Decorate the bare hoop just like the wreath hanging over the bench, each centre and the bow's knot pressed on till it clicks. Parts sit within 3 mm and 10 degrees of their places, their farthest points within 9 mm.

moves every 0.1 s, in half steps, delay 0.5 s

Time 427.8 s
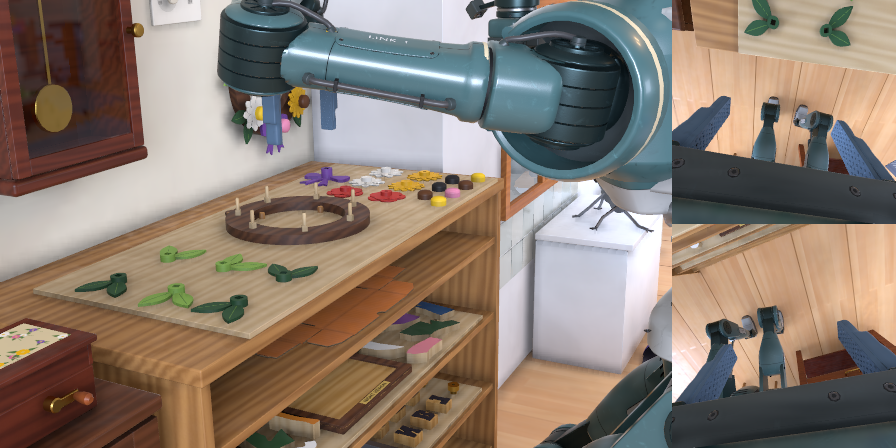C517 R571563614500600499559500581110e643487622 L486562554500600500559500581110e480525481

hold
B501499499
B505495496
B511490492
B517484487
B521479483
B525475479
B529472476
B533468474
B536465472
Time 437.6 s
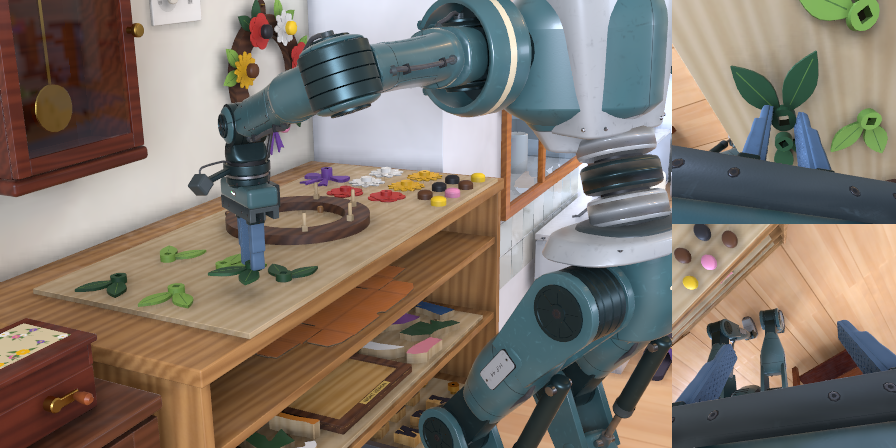C517 R605563702500600499583500556110e676487685 L464614577500600500453500588025e498537514

L484492599500536500500
L484494599502536500500
L482492599502538500500e462500590
L484492599500538500500e468496593
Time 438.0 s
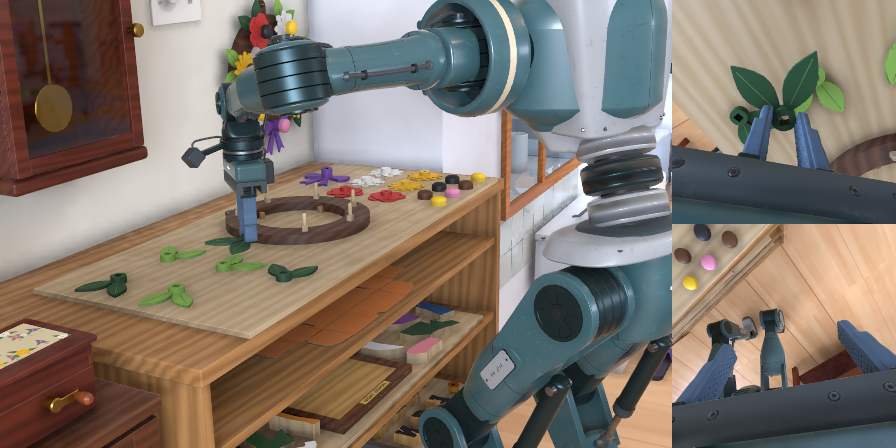C517 R605563703500600499583500556110e676487685 L461610598500600500474500596025e483539528

L484492599500536502500e476496593
L484494599500536502500e482500597
L484492601502534500500
L484492601502532500500
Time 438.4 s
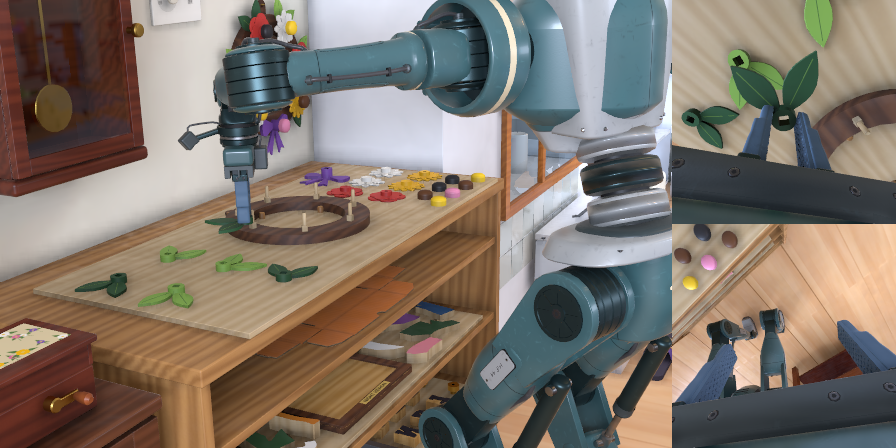C517 R605563703500600499583500556110e676487685 L458608619501600500500500600025e472541547

L482496601500524502500
L484500595500516502500
L489508569
L494514540
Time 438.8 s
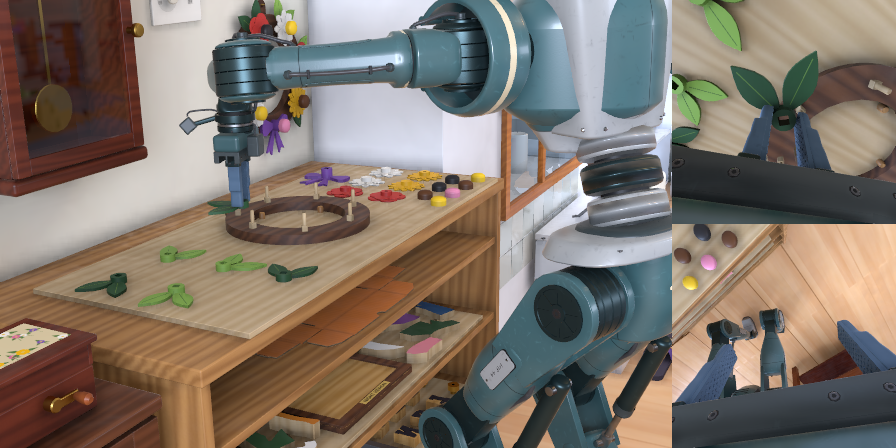C517 R605563702500600499583500556110e676487685 L454607640500600499527500596025e467540567

L497510516
L498504504
hold
hold
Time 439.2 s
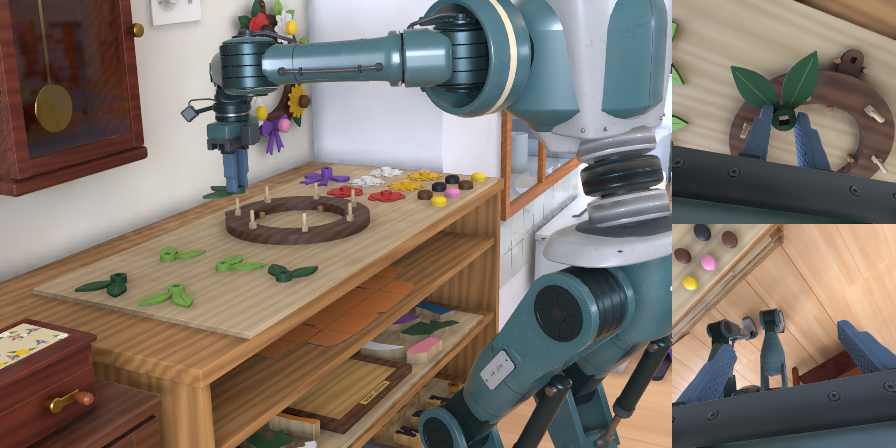C517 R605563703500600499583500556110e676487685 L451606661500600499545500589025e467541589

hold
hold
L498504498
L498512498500502498500
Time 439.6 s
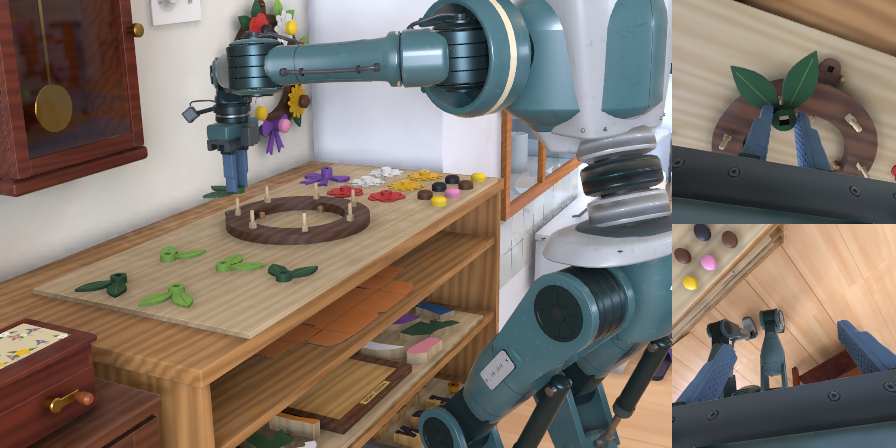C517 R605563703500600499583500556110e676487685 L450607667500600500545500589025e469543595

L498528498
L500540500
L500546500
L500542500
L500526500
